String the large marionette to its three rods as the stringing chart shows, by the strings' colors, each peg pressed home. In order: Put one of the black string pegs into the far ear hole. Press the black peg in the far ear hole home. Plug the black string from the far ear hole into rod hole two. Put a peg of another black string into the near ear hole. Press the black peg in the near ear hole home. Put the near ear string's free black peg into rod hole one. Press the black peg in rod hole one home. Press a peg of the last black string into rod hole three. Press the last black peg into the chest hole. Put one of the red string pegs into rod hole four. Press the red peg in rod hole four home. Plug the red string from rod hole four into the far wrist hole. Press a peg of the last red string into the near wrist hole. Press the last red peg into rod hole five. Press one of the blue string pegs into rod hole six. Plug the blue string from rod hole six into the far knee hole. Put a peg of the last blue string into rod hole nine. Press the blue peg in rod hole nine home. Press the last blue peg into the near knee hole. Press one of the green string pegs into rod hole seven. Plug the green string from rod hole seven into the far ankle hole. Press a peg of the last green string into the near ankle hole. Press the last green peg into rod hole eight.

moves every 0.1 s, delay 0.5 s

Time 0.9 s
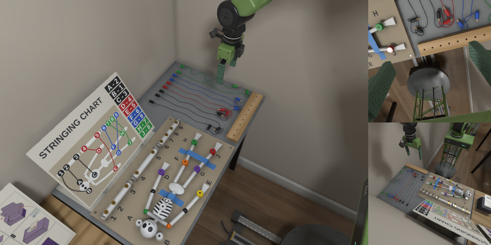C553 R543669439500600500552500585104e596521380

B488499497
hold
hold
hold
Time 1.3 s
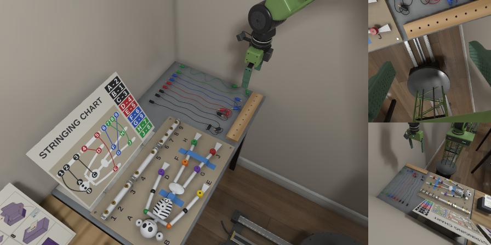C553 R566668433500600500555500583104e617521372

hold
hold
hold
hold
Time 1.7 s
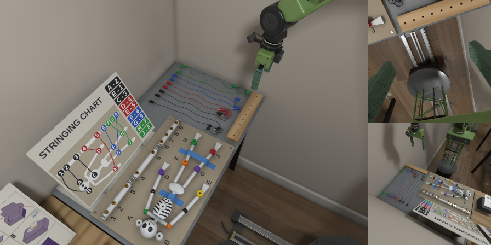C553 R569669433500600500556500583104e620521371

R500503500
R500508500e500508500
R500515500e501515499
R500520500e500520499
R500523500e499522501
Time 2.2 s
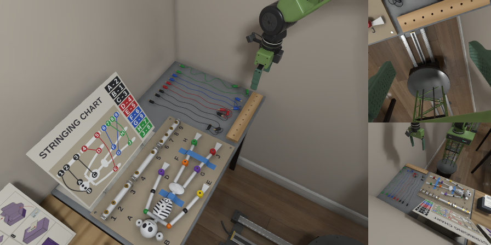C553 R569668432500600500556500583104e620521371

R500525500e498523502
R500524500e499522502
R500520500e500520500
R500519500e500520500
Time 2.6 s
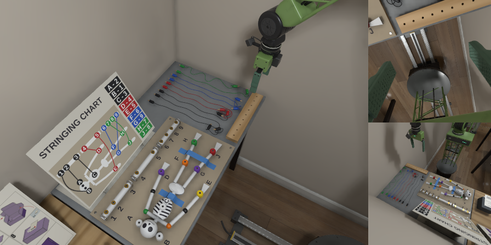C553 R569675432500600500556500583104e620527372

R500520500e500520500
R500521500e500521500
R500520500e500521500
R500520500e500520500
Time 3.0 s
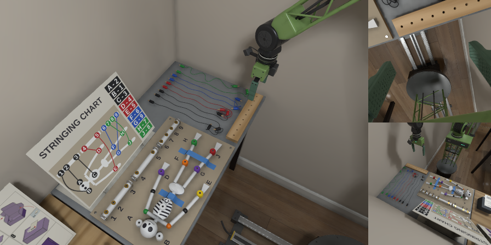C553 R569685432500600500556500583104e619536372

R500519500e500520500
R500520500e500520500
R500519500e500520500
R500519500e500520500
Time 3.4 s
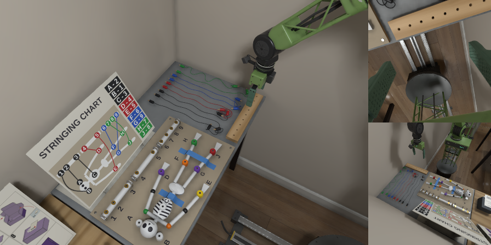C553 R569694432500600500556500583104e619546372

R500519500e500520499
R500517500e502519498
R500511500e502514497
R500504500
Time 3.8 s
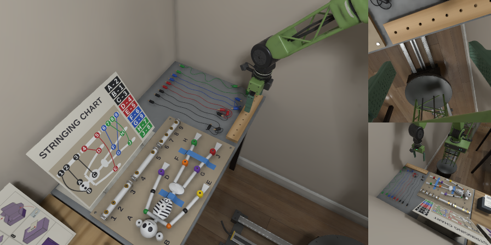C553 R569703432500600500556500583104e619554372

hold
hold
hold
hold
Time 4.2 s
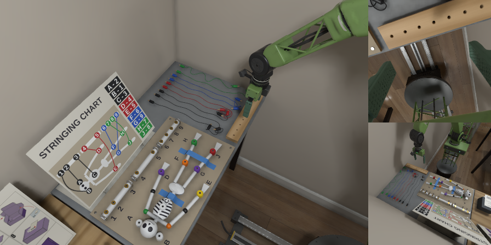C553 R569710432500600500556500583104e620562371

R499501500501497502460
R497502501503494504460
R493504501505490508460
R487507500505486511460
R482510499505485511460
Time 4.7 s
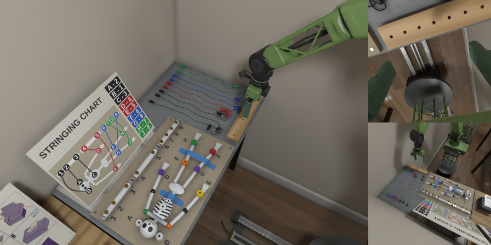C553 R569710432500600500556500583104e620562371

R478512499504485511460
R475513498504487510500
R473514498503489509500
R471516496502489509500
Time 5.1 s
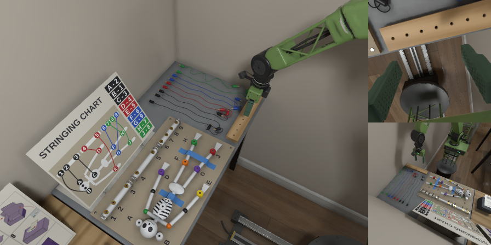C553 R567711433491599505545500589069e621561371

R474515496501489509500
R477513496501489509500
R481512497501489509500
R483511498501490509500
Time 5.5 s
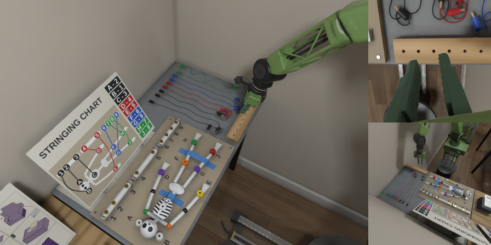C553 R557716432475596507526500597021e617565373

R485511497500489510500
R485513496500487511500
R485515497500485512500
R484519495499484514500
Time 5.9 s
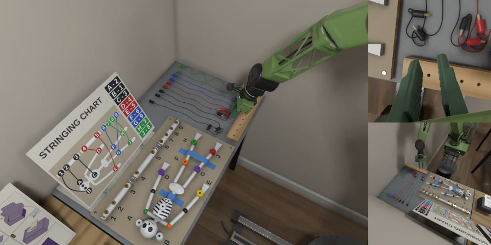C553 R546723430462592503509500600021e613570378

R488521496498486512500
R493519497498490508500
R497512498499494505500
R499506499499498502500
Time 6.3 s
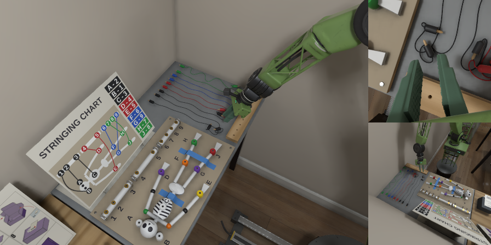C553 R539728429448585496491500600021e610577386

hold
hold
hold
R500506500501501498500
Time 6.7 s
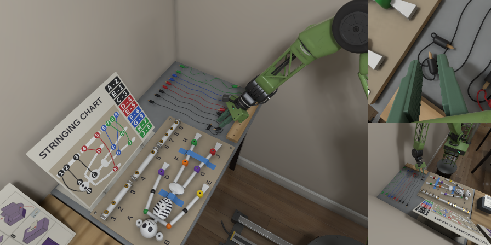C553 R535736427438577483474500596021e607586395

R501512500501502497500
R500514500
R500513500500501499500
R500510500
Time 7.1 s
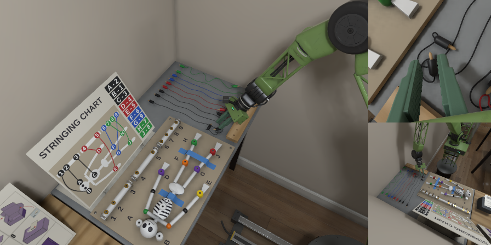C553 R535737427438576482473500596021e607587395

R500507500
hold
hold
hold
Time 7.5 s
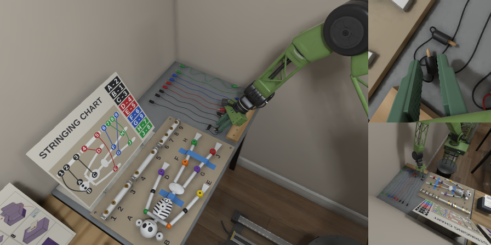C553 R535742427440578484475500597021e604589396

hold
R500501500500500500490
R500501500500500500490
R500501500500500500491
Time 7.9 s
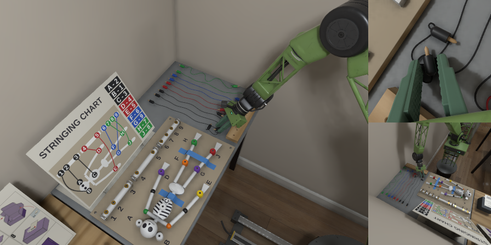C553 R535744427440578484475500597021e604590397

R500500500500500500493
R500500500500500500494
R500500500500500500494
hold
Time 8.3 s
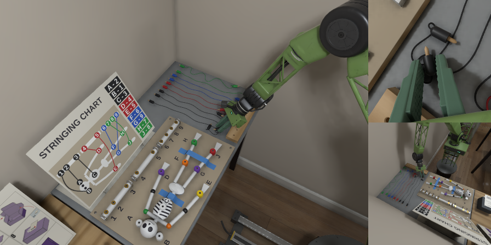C553 R535744427440578484475500597013e604591397

hold
hold
hold
R500493500500501499500
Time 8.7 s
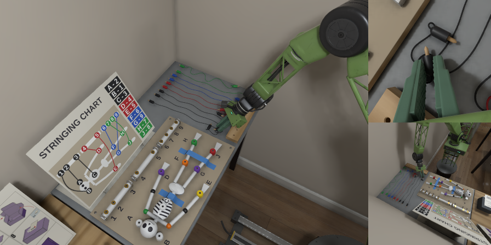C553 R535744427440578484475500597012e604591397

R501483501500502498500
R502468502501503497500
R502456504501503496500
R501445504501504495500
R501441504501505494500
R500440502501505494500
R500441502501506493500
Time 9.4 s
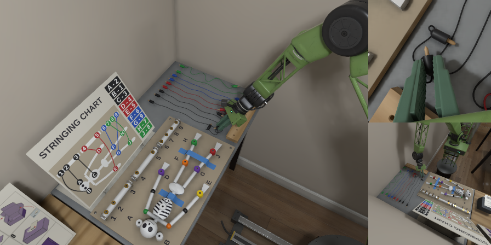C553 R535739427441579486477500597012e606585393

R498441500501506493500
R496441497501506493500
R495443495500507492500
R493444492500508491500
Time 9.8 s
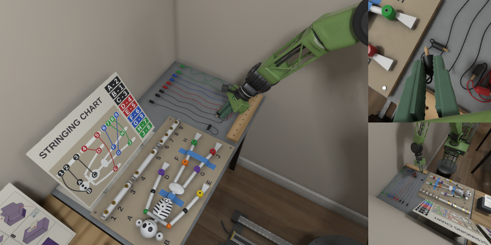C553 R536715429446584491483500599012e615568378

R490445487500508491500
R487446483500509490500
R482452477500510489500
R478458470499510488500
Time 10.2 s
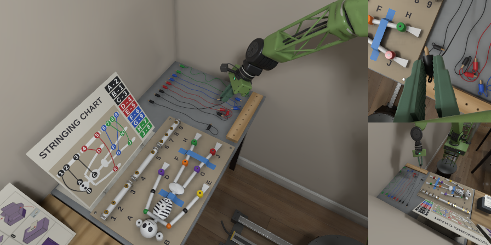C553 R535689428455589497492500600012e622557363

R474467463498511488500
R471475458498511488500
R467484454497511488500
R466492452496511488500
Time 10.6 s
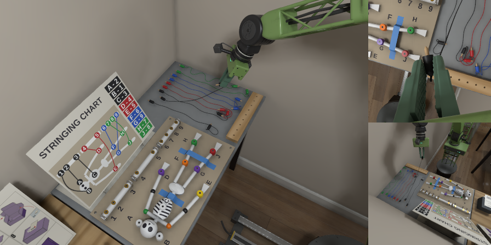C553 R530665422468595502506500600012e623550349

R466499450496511488500
R466504449496511488500
R466508449495511489500
R466512450494510490500
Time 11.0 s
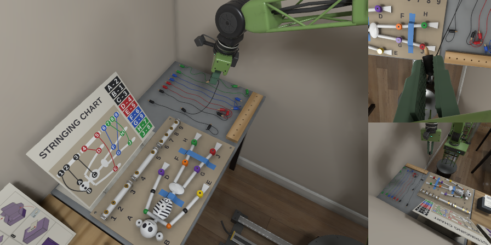C553 R518651405487599504522499598012e614551340

R467516450494510490500
R468519450494510489500
R468522451494510490500
R468524452493511490500
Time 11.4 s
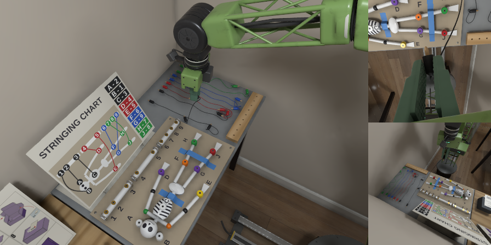C553 R503651383505600499538499593012e598558334

R469528453492511490500
R469532454491511490500
R471534456491512490500
R473537459490513490500
